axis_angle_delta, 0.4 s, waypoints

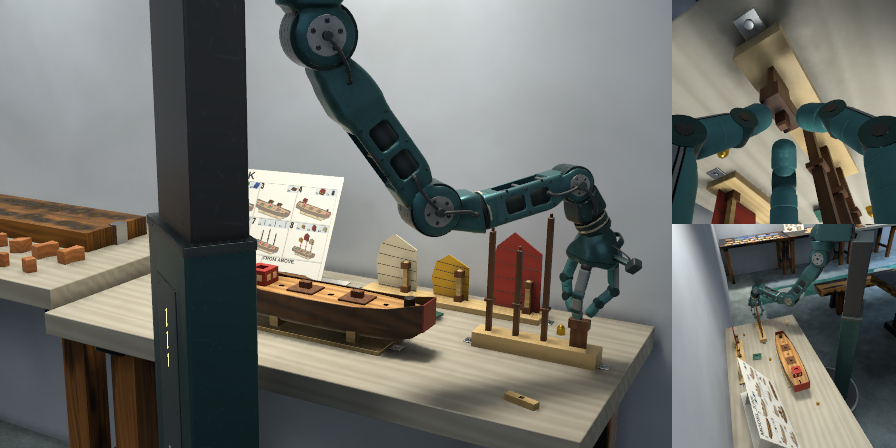R 575 -73 846, -9 12 -99, -91 40 13, 21, tips 0 -18 152, 16 9 152, -16 9 153. Base. Camera -472 -1278 1377, 40 88 -24, 91 -41 0

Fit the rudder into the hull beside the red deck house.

position: -0.1 -0.1 -0.6; rotation: -0.52 -0.84 -0.15 0.2; gripper: 2.0; thumb: 0.0 -0.1 0.0; index: 0.0 0.0 0.0; middle: 0.1 0.0 0.0
base: 0.0 0.0 0.0
